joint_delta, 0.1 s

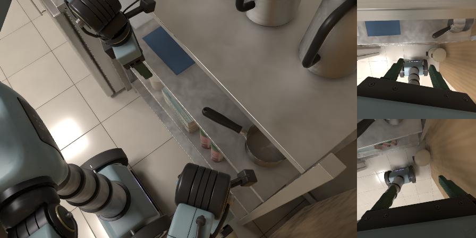R joints 1 114 13 123 118 -88 35, 304 -379 264, 0 0 -100, 0 -100 0, 110. L joints 126 12 -97 97 -66 83 -113, 392 -24 318, 20 -6 -98, -26 -97 0, 66. Torso joints 351. Camera 267 -439 908, 16 37 -92, 80 -59 -10

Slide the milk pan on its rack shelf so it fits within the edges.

R500501501499501500500500 L492486482545437433489500
